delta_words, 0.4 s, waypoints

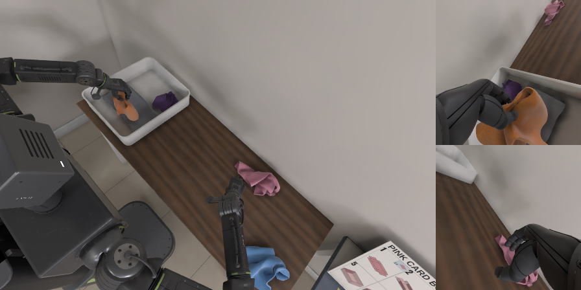R 169 898 263, 6 99 16, 35 -17 92, 40, tips 12 13 104, 18 65 105, 3 65 105, -11 65 102, -24 68 92. L -321 845 640, -5 100 4, -91 -3 -42, 8, tips 16 -31 103, 18 -51 105, 4 -51 104, -10 -48 102, -23 -49 92. Base. Camera 1828, 11 89 45, 99 -13 0

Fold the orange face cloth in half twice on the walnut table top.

R right 0 tipaway 0 close 1t500500500i500500500m500500500r500500500l500499499 L left 11 down 7 near 18 tipnear 3 tipleft 2 close 7t498490497i500506498m500502499r500500500l500500500 B500500500
